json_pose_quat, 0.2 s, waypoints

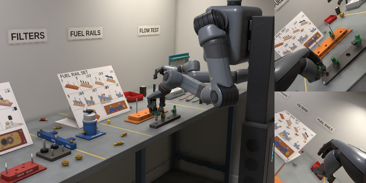R 551 -159 185, 61 13 -79, 77 17 62, 40, tips 17 18 123, 26 75 125, 6 75 125, -13 40 67. L 380 111 76, 0 0 -100, -99 11 0, 9, tips 16 -35 123, 25 -59 125, 6 -62 125, -13 -40 60. Base. Camera -554 1482 544, 60 -77 -21, -79 -61 0
{"right": {"position": [0.551, -0.159, 0.185], "rotation": [0.206, 0.591, 0.737, 0.255], "gripper": 0.040, "thumb": [0.017, 0.018, 0.123], "index": [0.026, 0.075, 0.125], "middle": [0.006, 0.075, 0.125], "ring": [-0.013, 0.040, 0.067]}, "left": {"position": [0.380, 0.111, 0.076], "rotation": [0.001, -0.668, 0.744, -0.001], "gripper": 0.009, "thumb": [0.016, -0.035, 0.123], "index": [0.025, -0.059, 0.125], "middle": [0.006, -0.062, 0.125], "ring": [-0.013, -0.040, 0.060]}, "base": [0.000, 0.000, 0.000]}

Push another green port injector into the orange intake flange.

{"right": {"thumb": [0.017, 0.019, 0.123]}, "left": {"position": [0.392, 0.103, 0.089], "rotation": [0.001, -0.614, 0.789, -0.001], "gripper": 0.000, "thumb": [0.024, -0.079, 0.096], "index": [0.023, -0.033, 0.112], "middle": [0.006, -0.038, 0.111], "ring": [-0.013, -0.040, 0.058]}}
